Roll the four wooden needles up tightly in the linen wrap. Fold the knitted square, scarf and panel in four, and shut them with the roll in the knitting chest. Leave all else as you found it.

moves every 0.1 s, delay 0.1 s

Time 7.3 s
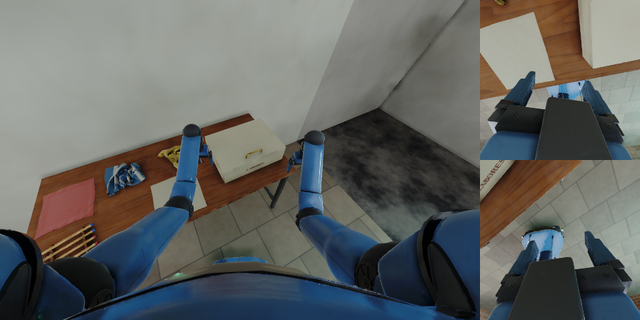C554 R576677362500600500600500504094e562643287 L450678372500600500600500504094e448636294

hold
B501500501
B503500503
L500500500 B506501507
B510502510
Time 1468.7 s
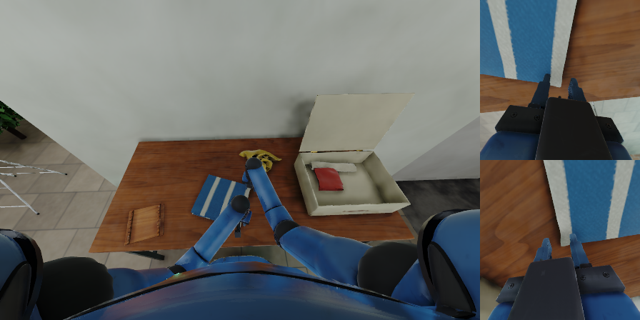C554 R516710352500600500405500530038e543647277 L501710306500600500595500470038e451654244

hold
hold
R500493500501500500503 L500493500501500500503
R500486500503501500508 L499486501503501500508
R500483500504505500500 L492483503504505500500
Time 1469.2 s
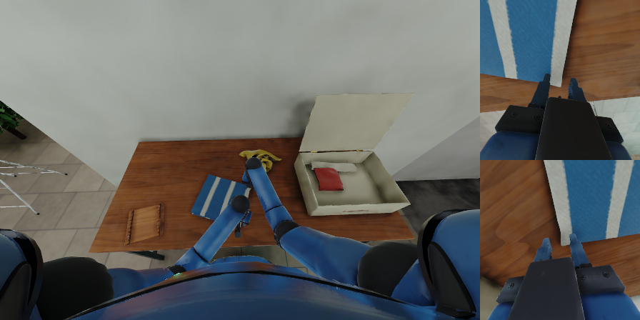C554 R516708352500600501405500530038e543648276 L501708306500600501595500470038e450654243

R500485499503510500510 L484485505503509501510
R499491500502513501500 L477491507502513501500
R499497500501516501500 L473497509501516501500
R499500499500517501500 L472500511500517501500
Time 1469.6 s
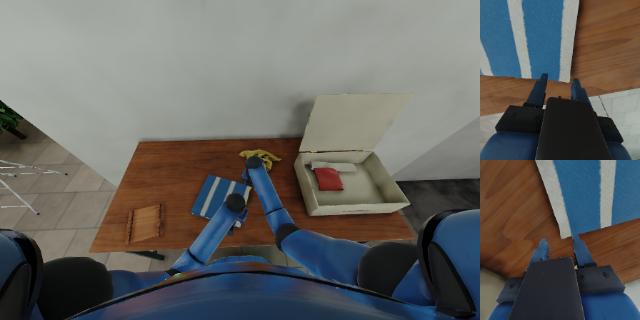C554 R516703353500600505411497545048e543649274 L493703308500600505589503455048e447654240

R498500498499517501504 L472500512500518501504
R498500496499517501500 L473500513500518501500
R498500495500517501500 L473500513500517501500
R497500494500517501500 L474500514500517502500
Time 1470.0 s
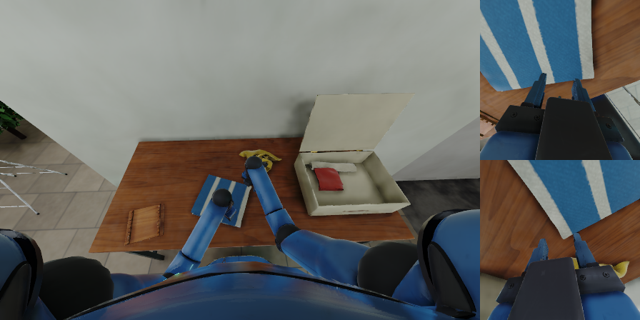C554 R515703351500600505426497567052e543649273 L481703314501600505574503433052e447654239

R496500494500517500505 L474500515500517502505
R495500493500517500500 L475500517500517501500
R495500493500517501500 L475500517501517501500
R494500492500517501500 L476499518501517501500
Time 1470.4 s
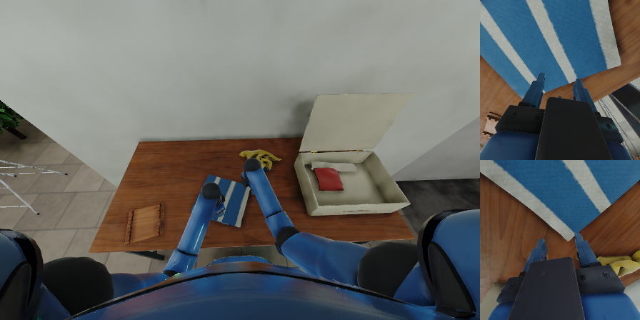C554 R513703348500600505446496584057e543650271 L470703321501600505554504416057e447654242

R493500491500517501504 L477500518500517502504
R493500490500517501500 L478500518500517502500
R492500490500517501500 L479499519500517501500
R490499490500517501500 L480499520500517501500
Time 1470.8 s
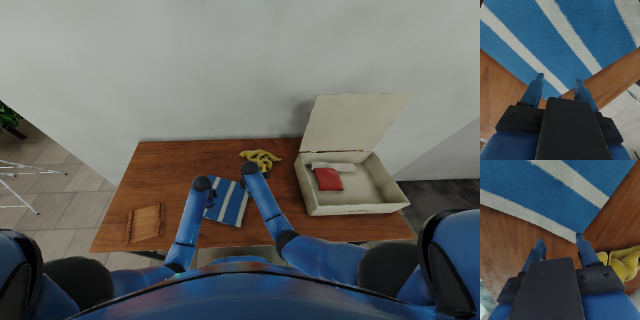C554 R510703344500600505470495595061e543650268 L459703329500600505530504405061e448654248

R490500489500517501504 L481500520501517501504
R489500488500517501500 L482500520501517501500
R488500488500517501500 L483499520500517502500
R486500489499517501500 L485499521500517502500
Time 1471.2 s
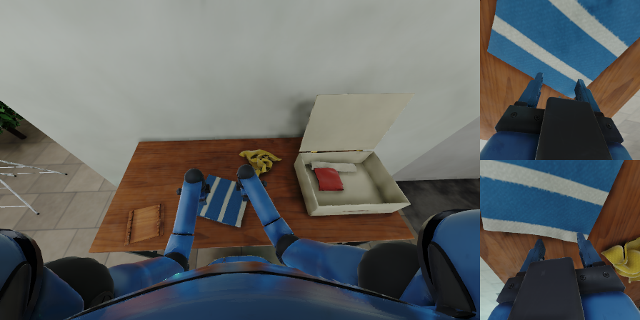C554 R506703340500600506496494600065e543651265 L451703338500600505504505400065e447653256

R485500489499517501504 L486500521500517501504
R486499489500516501500 L487500519500516501500
R487500490500514501500 L489499517501514501500
R490500492500510501500 L492499513501511501500
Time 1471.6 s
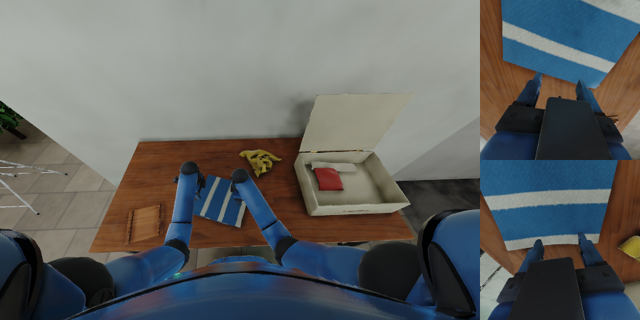C554 R499703335500600505521495598069e542651264 L445703346500600505479504402069e446651264

R493499494500507501500 L494499509500508500500
R496499497500504500500 L497500504
hold
hold
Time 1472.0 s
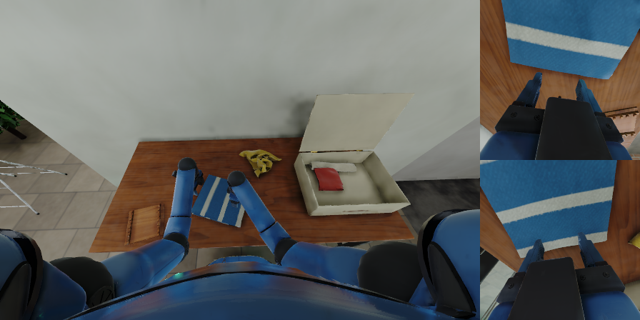C554 R497703333500600505530495595069e541651264 L443703350500600505470505405069e446650267

hold
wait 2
L501499499
hold
hold
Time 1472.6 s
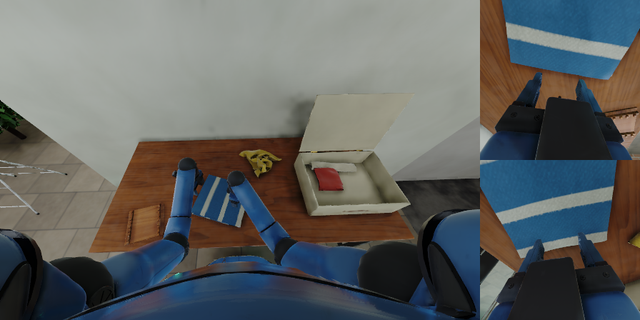C554 R497703333500600505530495595069e541651264 L443703349500600505470505405069e446650267

hold
R502504499 L502503499
R504508498499499500500 L504508497499500500500
R507512497498499500500 L506512495498499500500
R508515496498499500503 L508515494498498500503
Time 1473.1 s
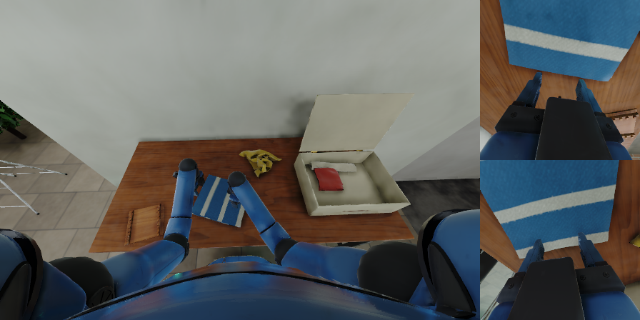C554 R498706332500600504529496596069e542651263 L444706349500600504470504405069e446650267

R509517496498499500500 L509516494498498500500
R509516497498498500500 L508516493498499500500
R507513498498499500500 L506513494498499500500
R504509498 L504510496
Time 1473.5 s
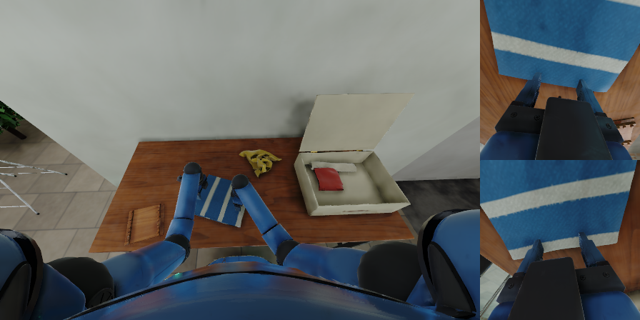C554 R502713331500600501527499596072e543652262 L448713346500600500473500404072e447650266

R502507498499499500500 L502507499
R501506499 L501506499
R500505500500500500497 L500505500
R500504500500500500509 L500504500500500500497
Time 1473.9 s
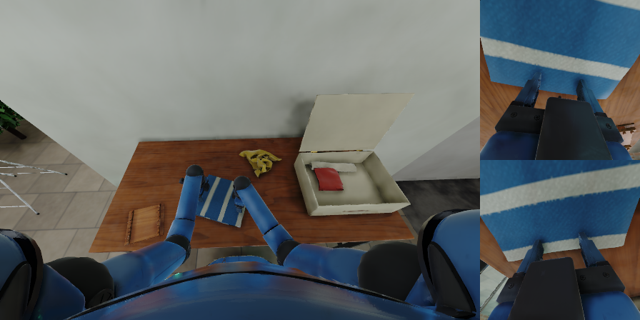C554 R503716330500600500526500596072e543652262 L449716345500600500473500404072e447650266

L500503500
R500503500
L500502500500500500496
hold
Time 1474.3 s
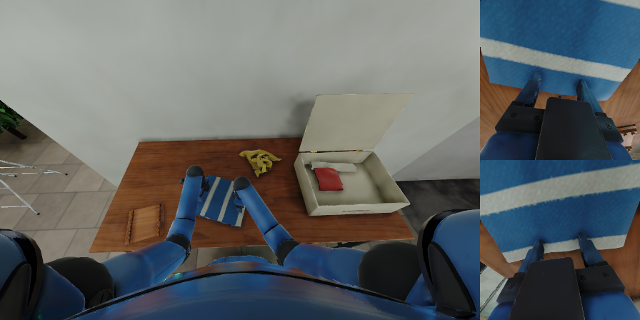C554 R502717331500600500526500596071e543652263 L448716346500600500473500404069e447650266

L500502500500500500503
hold
hold
hold
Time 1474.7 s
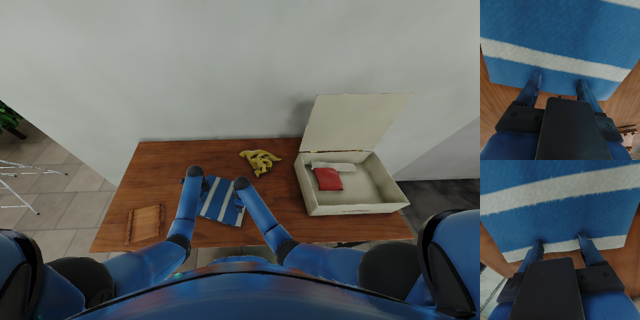C554 R502717331500600500526500596071e543652263 L449716346500600501473501404071e447650266

hold
L500503499
hold
hold
L500504499
hold
L500504499
R500503500500500500494 L500504499499500499494
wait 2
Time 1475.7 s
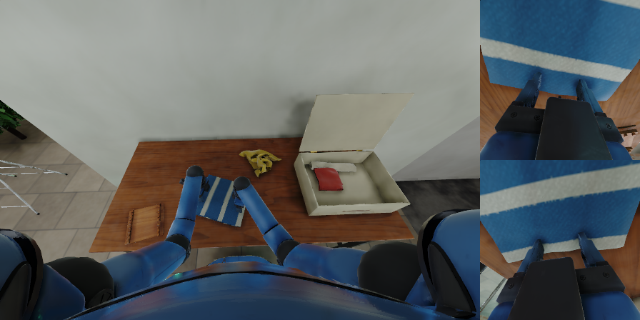C554 R502717331500600500526500596065e543652263 L448717346500600500473500404066e447650266

hold
R500503500500500500494 L500504500500500500493
hold
L500505499
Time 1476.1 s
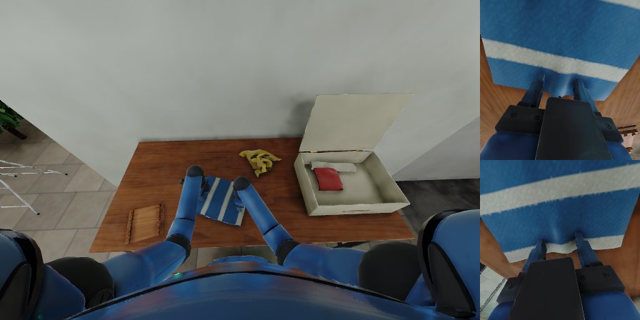C554 R502717331500600500526500596060e543652263 L449717346500600501473501404059e447650267

hold
R500503500499500500493 L500504499499500500494
hold
hold
hold
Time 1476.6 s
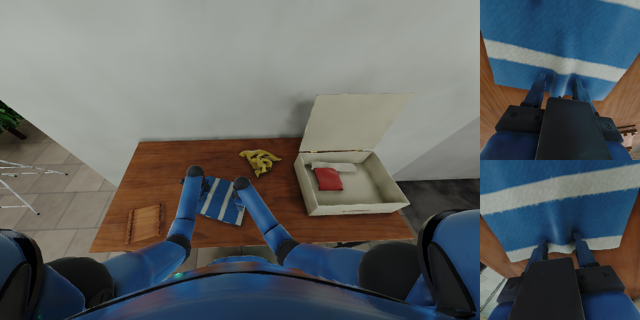C554 R502717331500600500526500596053e543652263 L449717346500600500473500404054e447650267

R501503500500501499494 L500504500500500500493
hold
R500504500500500500500
hold
R500503500500500500493 L499505499499500500494
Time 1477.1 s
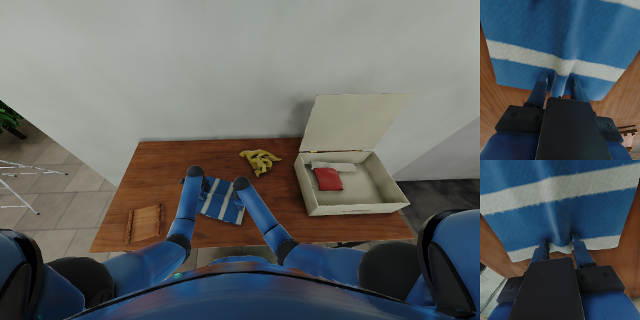C554 R502717331500600500527500596047e543652263 L449717346500600501473500404047e447650267

hold
L500504500
hold
R501503500499500500494 L499504499500500500494
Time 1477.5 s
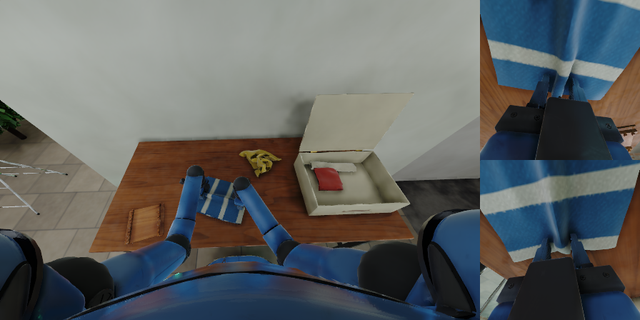C554 R502717331500600500527500596041e543652263 L449717346500600500473500404041e447650267

hold
R500504500
hold
R501503500500500499494 L500505500499500500493
hold
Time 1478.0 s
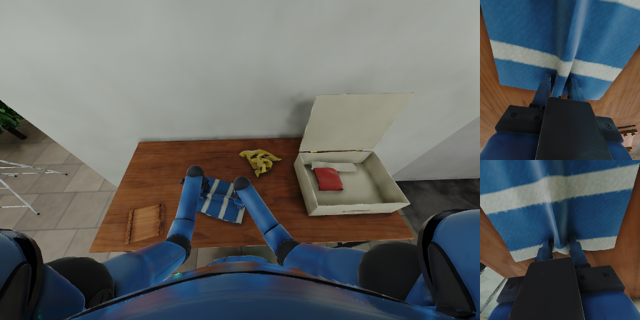C554 R502717331500600500527500596030e543652263 L448717346500600501473500404031e447650267

L499504499
hold
R500503500500500500493 L499505499500500500493
R500504500 L499504499
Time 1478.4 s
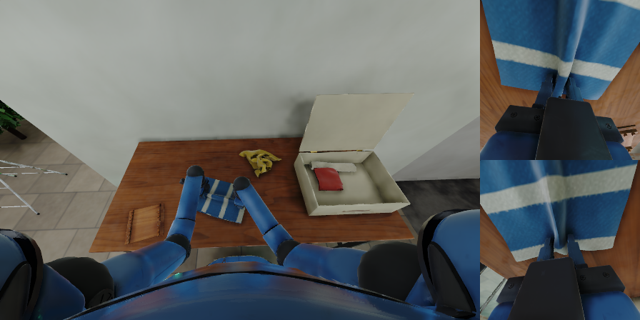C554 R502717331500600500527500596023e543652263 L449716346500600501473501404025e447650266

hold
R500503500
R500503500499500500493 L500505499499500500492
hold
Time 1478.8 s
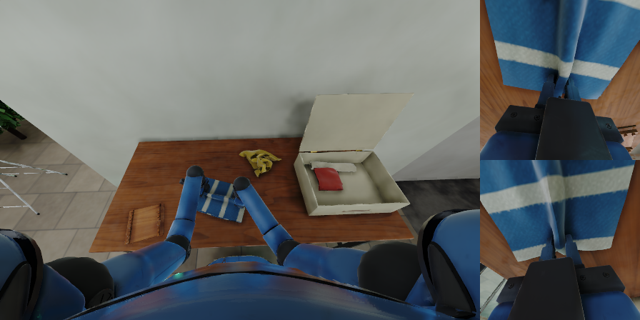C554 R502717331500600500527500596018e543652263 L449716346500600501473501404018e447650266

hold
hold
R500503500500500500493 L499504499499500500493
hold
L499505500
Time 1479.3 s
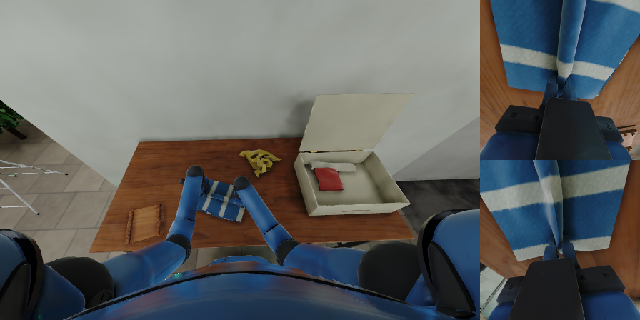C554 R502717331500600500526500596014e543652263 L449716346500600500473500404014e447650266

hold
R501504500499500499493 L499504499499500500493
R501504500499500499493 L499504499499500500493
R501503500500500500494 L499505500500500500494
R501503500500500500494 L499504500500499500494
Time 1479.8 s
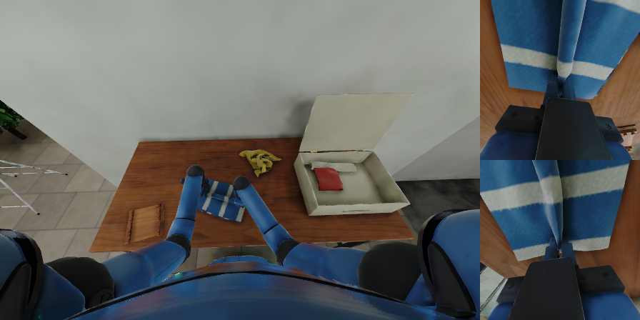C554 R502717331500600500526500596011e543652263 L449716346500600500473500404012e447650267

R501504500500500500495 L499504499499499500494
L499504499499500500500
hold
L499505499
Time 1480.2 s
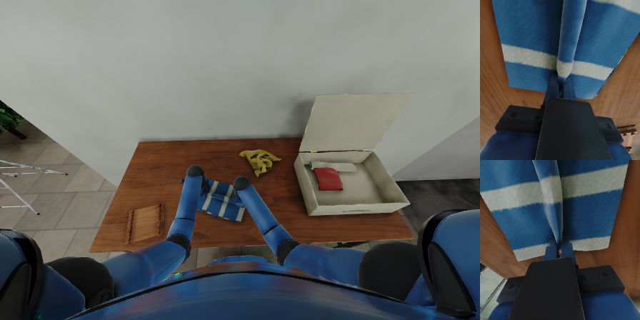C554 R502717331499600500526500596011e543652263 L449716346500600500473500404012e447650267

hold
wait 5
R501499500 L499500499
R501493500500500499500 L499495499500499500500
R501487500 L498488500501499500500
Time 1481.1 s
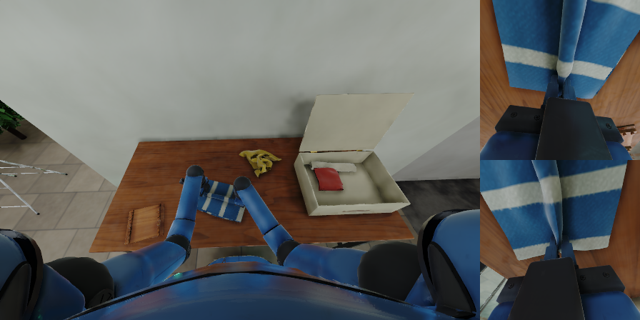C554 R503715331500600501526499596011e544652262 L449715345500600500474500404012e447651265

R501481500501499500500 L499480500502499500500
R503476500502499500500 L500475498502499500500
R504474500503498500500 L502473497503499500500
R505474501504498499500 L503473496504498500500
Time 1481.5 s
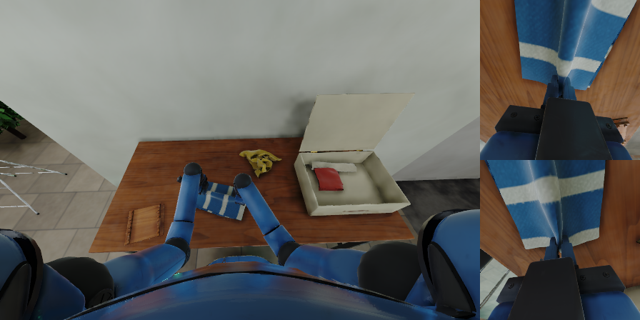C554 R503705331500600503525497597011e545652260 L449705345500600504475504403012e447651263

R507475501504497499500 L505474495504497500500
R508475501504496500500 L506474495505496500500
R510475501505496500500 L507475494505496500500
R510475500506496499500 L508475493505496500500
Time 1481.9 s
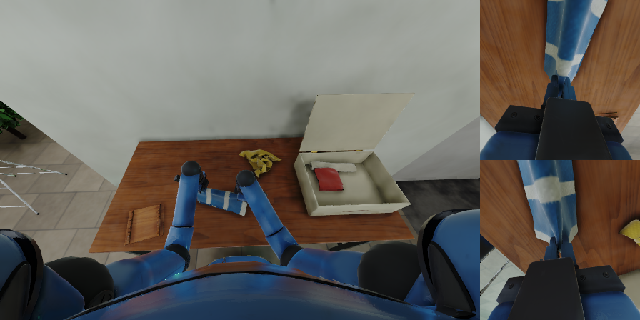C554 R507694331499600510520490597011e546653258 L452694342500599511480511403012e448652257

R510476500506496499500 L509475493505496500500
R511476500506496499500 L509476492506496500500
R512476500506496499500 L510477492506496500500
R513477500507496499500 L512478491506496499500
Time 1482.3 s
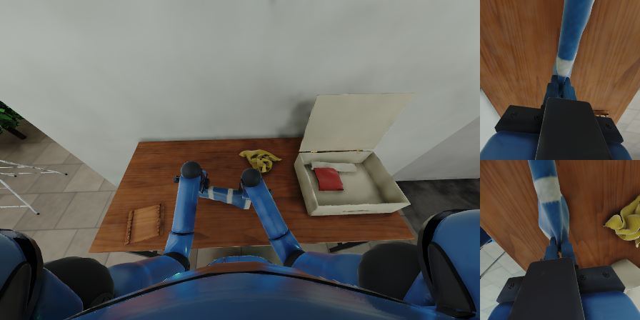C554 R512683331499598519515482597011e548654255 L456683339499598520486520403012e448653253

R515479500507495499500 L515479491506496499500
R517480499507495499500 L516481490506496499500
R518480499507496498500 L517482490506496499500
R519480498507496498500 L517482490506496499500
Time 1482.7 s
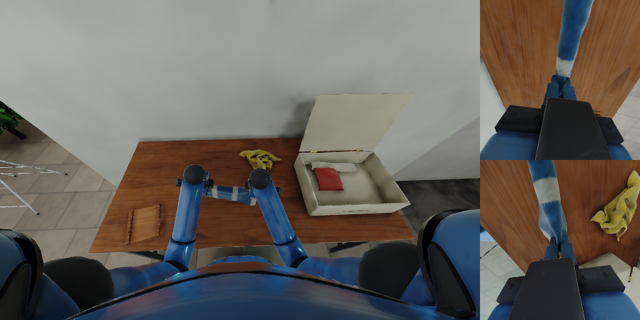C554 R519674331499596528508472596011e551654251 L463674335499596529493529405012e448654248

R519480499507495498500 L517481490506496499500
R518481499507495498500 L517481490506496498500
R518481499507496498500 L517482490506495498500
R517483498506496499500 L516484491505496499500
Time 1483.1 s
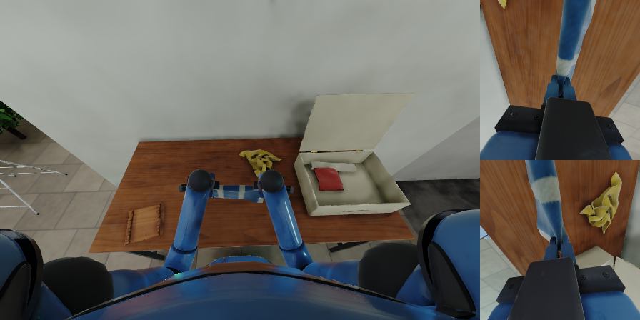C554 R527665330499593537501463593011e553654246 L470666330499592538500538408012e448654244

R515485498505496499500 L514485492505497499500
R512488500505497499500 L510488494504497499500
R508491500504498499500 L507492496503498500500
R504495500502499499500 L503496498
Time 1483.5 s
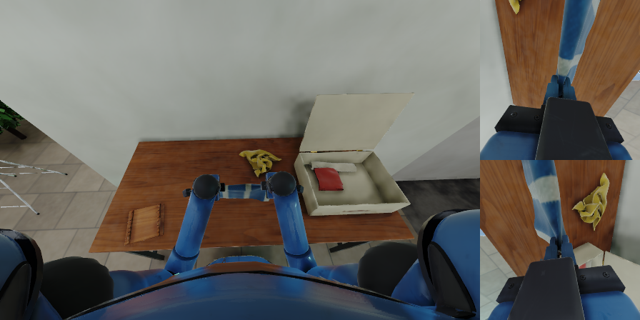C554 R532660330498590543497457590011e554654244 L475660328498590544504544410012e448654243

hold
hold
hold
L500500500
